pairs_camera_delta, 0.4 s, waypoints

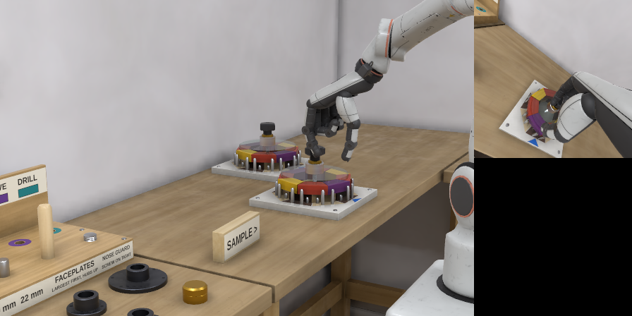R 214 -17 1708, 1 97 23, -84 -12 52, 33, tips 21 25 177, 23 98 177, 9 62 106, -14 57 94, -30 56 84. Base. Camera 503, -1 -97 -22

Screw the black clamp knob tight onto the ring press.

position x=-25 y=-8 z=+47 rotation rx=-1.1 ry=-12.6 rz=-3.2 grip=+6 thumb thumb_x=-1 thumb_y=+1 thumb_z=+0 index index_x=-1 index_y=+12 index_z=+1 middle middle_x=+0 middle_y=+0 middle_z=+0 ring ring_x=+0 ring_y=+0 ring_z=-1 little little_x=+0 little_y=+0 little_z=+0 | base forward=+0 left=+0 turn_left=+0.0
